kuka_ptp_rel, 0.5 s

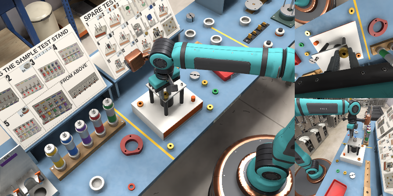R joints -15 -11 106 0 85 40, 524 122 207, 0 0 -100, 42 91 0, 24. Camera 134 782 1216, 35 -49 -80, -86 -50 -7

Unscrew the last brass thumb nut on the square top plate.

PTP_REL {A1 0.09, A2 -0.02, A3 -0.12, A4 0.16, A5 -0.02, A6 -59.84}
GRIP(0.2)
